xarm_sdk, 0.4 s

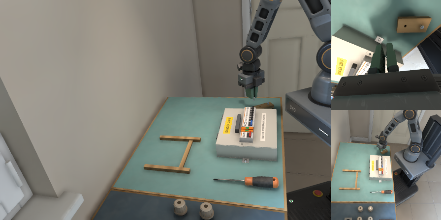R 256 -231 102, -1 0 -100, -98 -22 1, 8. Base. Camera 755 797 703, -10 -87 -49, -97 20 -16
arm.set_servo_cartesian([255.7, -231.4, 101.9, 179.7, 0.1, -77.4])
arm.set_gripper_position(70)
base.move(0.0, 0.0, 0.0)

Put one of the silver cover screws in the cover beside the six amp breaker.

arm.set_servo_cartesian([284.0, -207.4, 104.7, 179.6, 0.0, -111.5])
arm.set_gripper_position(52)
